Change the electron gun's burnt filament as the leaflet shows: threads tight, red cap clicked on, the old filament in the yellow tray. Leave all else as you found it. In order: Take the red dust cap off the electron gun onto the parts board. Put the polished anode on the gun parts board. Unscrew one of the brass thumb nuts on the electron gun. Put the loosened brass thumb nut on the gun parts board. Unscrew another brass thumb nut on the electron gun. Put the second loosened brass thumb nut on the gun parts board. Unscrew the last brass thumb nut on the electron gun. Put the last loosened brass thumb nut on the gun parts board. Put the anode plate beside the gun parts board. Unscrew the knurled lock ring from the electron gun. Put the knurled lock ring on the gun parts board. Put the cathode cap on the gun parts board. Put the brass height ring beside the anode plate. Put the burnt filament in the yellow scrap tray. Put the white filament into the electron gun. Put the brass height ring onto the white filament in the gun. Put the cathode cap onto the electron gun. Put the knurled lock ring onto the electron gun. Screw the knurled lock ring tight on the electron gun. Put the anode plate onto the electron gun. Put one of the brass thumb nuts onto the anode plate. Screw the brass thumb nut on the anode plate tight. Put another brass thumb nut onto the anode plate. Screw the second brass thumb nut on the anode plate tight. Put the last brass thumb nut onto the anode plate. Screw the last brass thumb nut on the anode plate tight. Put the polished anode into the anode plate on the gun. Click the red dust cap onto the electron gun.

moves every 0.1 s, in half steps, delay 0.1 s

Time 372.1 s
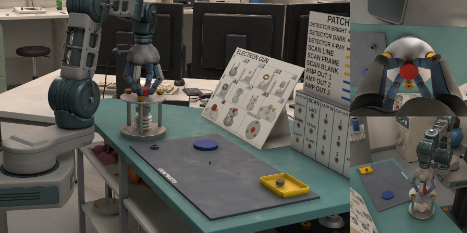C517 R472620709500600500534500594039t500472657i529500657m500530657r471500657e436543648

hold
R500506500t500519491i470501485m501469484r528501485
R500512500
R500514498
R500516500
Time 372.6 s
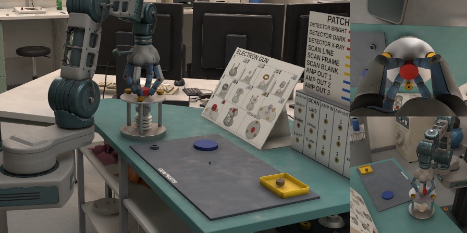C517 R472620709500600500534500594039t500472657i529500657m500530657r472500657e436543648

hold
R500514498m501470484r528501485
Ri470501484m501470484r528501485
Rt500519492i470501485m501470485r528501486
Ri470501485m501470485r528501486
R500512498i470501485m501470485r528501486
R500506498i470501485m501470484r528501485
R500500498i470501485m501470484r528501485
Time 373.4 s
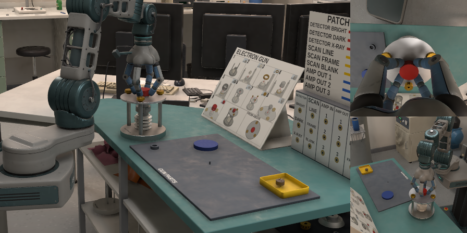C517 R472621709500600501534499594039t500472657i529500657m500530657r472500657e436543647

R500496498i470501485m501470485r528501486
R500496498i470501484m501470484r528501485
Ri470501484m501470484r528501485
R500496498i470501484m502470484r528501485
Ri470501484m502470484r528501485
Ri470501484m502470484r528501485
Rt500515494i477501489m501476489r522501490
R500498498t500505498i492500497m500492497r508500497
R500500498t500499500i501500500m500501500r499500500
Rt500497500i503500500m500503500r497500500
R500502498t500495500i505500500m500505500r495500500
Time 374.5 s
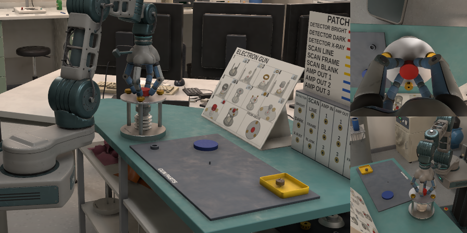C517 R472620709500600500534500594041t500471657i531500657m500531657r470500657e436543647

Rt500484500i515500500m500515500r485500500
R500498500t500486500
R500488502t500491500i509500500m500509500r490500500
R500476500m500502500
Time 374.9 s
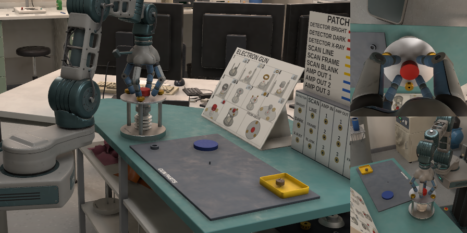C517 R472621709500600500534500594066t500458658i542500658m500542658r459500657e436543647

R500462500
R496454499
R472460495e477494492
R447470491
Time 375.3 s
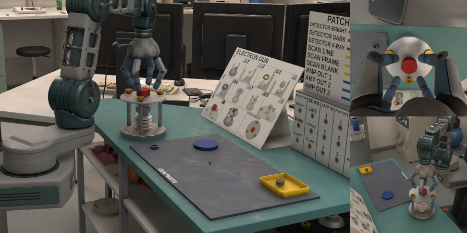C517 R472613709500600500534500594070t500456657i545500657m500545658r455500657e435543647

R425474490
R419472489
R427474490
R440480492
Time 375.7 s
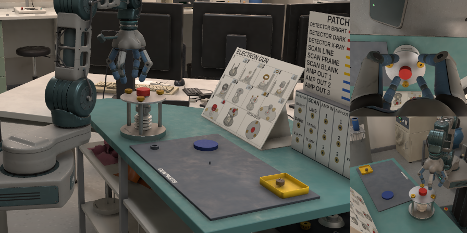C517 R458607707500600500534500594070t500456657i545500657m500545658r455500657e427541641

R466490494
R488496498
hold
hold
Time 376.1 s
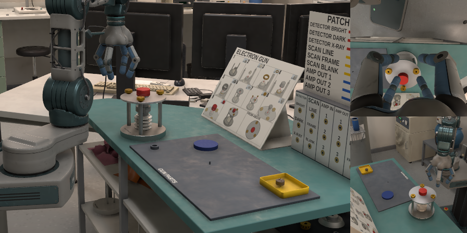C517 R450604705500600500534500594070t500456657i545500657m500545658r455500657e423540638

hold
hold
hold
hold
